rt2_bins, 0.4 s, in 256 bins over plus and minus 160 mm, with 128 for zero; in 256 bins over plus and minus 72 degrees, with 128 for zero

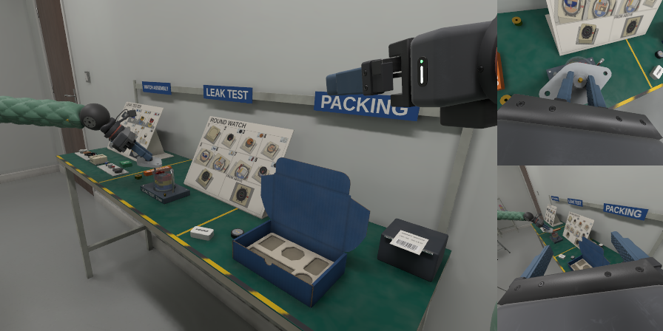R 581 -451 437, 58 81 -11, 81 -56 15, 110. L 719 372 151, 63 -36 -69, -50 -86 -1, 25. Base. Camera 255 -556 438, 69 65 -31, 69 -73 1

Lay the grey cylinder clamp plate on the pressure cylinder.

0 128 128 128 128 128 128 0 152 114 126 128 128 128 224 128 128 128
